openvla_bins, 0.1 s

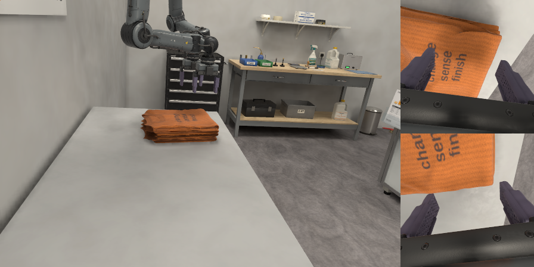R 22 -205 1425, -8 93 35, 95 -3 30, 93. L -48 -265 1599, -8 93 35, 95 -3 30, 93. Base. Camera 1344, 8 -93 -35

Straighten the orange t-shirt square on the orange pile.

done
